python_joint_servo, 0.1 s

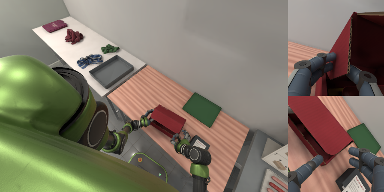R joints -20 -27 124 30 -79 37, 386 -54 226, 70 25 -67, 66 -58 48, 50, tips 0 -34 145, 12 33 146, -12 33 146. L joints 21 -1 41 109 -90 -47, 486 184 129, 97 -23 10, -25 -95 20, 0, tips 0 6 146, 12 -8 145, -12 -11 146. Torso joints 812. Base. Camera 90 38 1005, 46 30 -84, 54 -84 0
right.servo_j([-0.345, -0.469, 2.172, 0.522, -1.387, 0.643])
right.gripper.move(0.050)
right.move_thumb(0.000, -0.034, 0.145)
right.move_index(0.012, 0.033, 0.146)
right.move_middle(-0.012, 0.033, 0.146)
left.servo_j([0.373, -0.018, 0.717, 1.908, -1.564, -0.812])
left.gripper.move(0.000)
left.move_thumb(0.000, 0.006, 0.146)
left.move_index(0.012, -0.008, 0.145)
left.move_middle(-0.012, -0.011, 0.146)
torso.move(0.812)
base.move(0.000, 0.000, 0.000)

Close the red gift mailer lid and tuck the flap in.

right.servo_j([-0.482, -0.325, 2.195, 0.346, -1.625, 0.748])
left.servo_j([0.374, -0.013, 0.706, 1.910, -1.572, -0.814])
left.move_thumb(0.000, -0.012, 0.135)
left.move_index(0.012, -0.005, 0.144)
left.move_middle(-0.012, 0.004, 0.141)
